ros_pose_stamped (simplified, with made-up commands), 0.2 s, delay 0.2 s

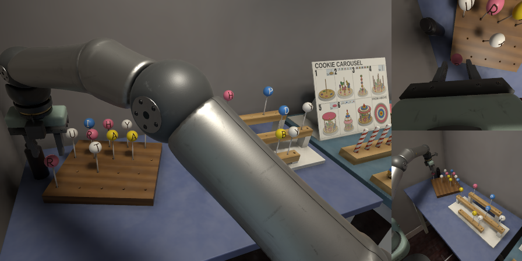R 640 394 151, 15 3 -99, -11 -99 -5, 45. Base. Camera 45 266 543, 78 -35 -52, -37 -93 6
pose: {position: {x: 0.6400, y: 0.3942, z: 0.1513}, orientation: {x: -0.995, y: 0.059, z: -0.076, w: 0.020}}
gripper: {position: 0.0453}
base: {forward: 0.0000, left: 0.0000, turn_left: 0.000}

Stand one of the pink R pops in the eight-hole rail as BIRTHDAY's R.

pose: {position: {x: 0.6449, y: 0.3953, z: 0.1186}, orientation: {x: -0.995, y: 0.059, z: -0.075, w: 0.020}}
gripper: {position: 0.0413}
